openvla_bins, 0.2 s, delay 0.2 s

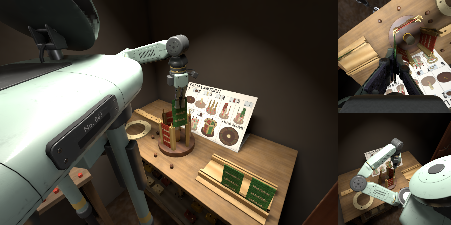R 46 -37 691, 6 85 53, -31 -49 82, 3. Base. Camera 631, -7 -85 -52

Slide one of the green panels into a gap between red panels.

130 155 144 128 128 128 0 128 128 128
